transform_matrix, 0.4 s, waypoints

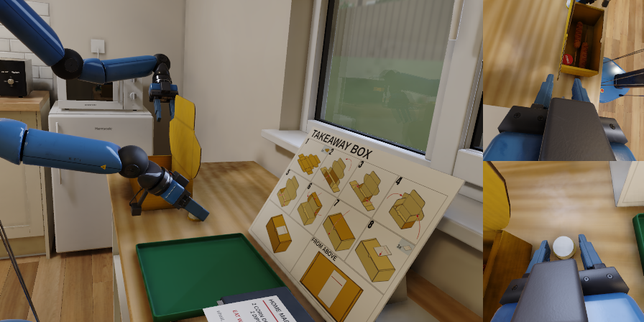R 630 -187 24, 75 15 -65, 19 -98 0, 58. L 624 229 196, -1 -64 -77, -100 -2 2, 39. Base. Camera 373 -1097 417, 37 89 -26, 93 -36 7
right matrix: 0.633 0.193 0.750 0.630 0.125 -0.981 0.147 -0.187 0.764 0.001 -0.645 0.024; gripper: 0.058
left matrix: 0.030 -1.000 -0.005 0.624 -0.767 -0.019 -0.642 0.229 0.642 0.023 -0.767 0.196; gripper: 0.039
base: 0.000 0.000 0.000

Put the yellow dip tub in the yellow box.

right matrix: 0.633 0.193 0.749 0.629 0.125 -0.981 0.146 -0.187 0.764 0.001 -0.646 0.023; gripper: 0.048
left matrix: 0.030 -1.000 -0.005 0.624 -0.767 -0.019 -0.642 0.229 0.641 0.023 -0.767 0.196
